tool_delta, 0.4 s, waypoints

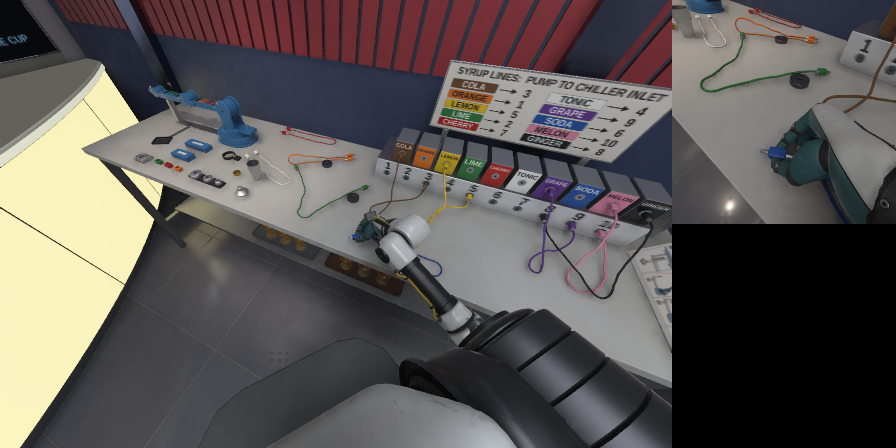R 79 585 445, -51 86 3, 5 0 100, 3, tips 15 32 124, 16 57 126, 7 44 67, -10 40 60, -21 41 54. Base. Head -25 48. Camera 600, 1 76 65, 100 -1 0

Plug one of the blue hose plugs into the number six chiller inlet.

R515500474498504509497t502516495i503483493m500500497r500501497l500501497 B500500500
